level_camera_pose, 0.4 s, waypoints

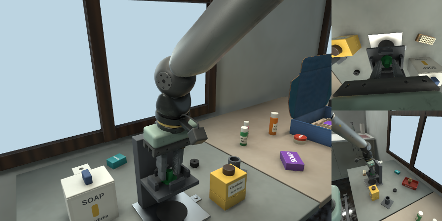R -4 293 446, -8 99 13, -84 0 -55, 28. Camera 413, -1 31 95, 100 4 0
R499573361492599513416500445028

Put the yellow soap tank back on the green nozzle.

R508563364492599513416500446086
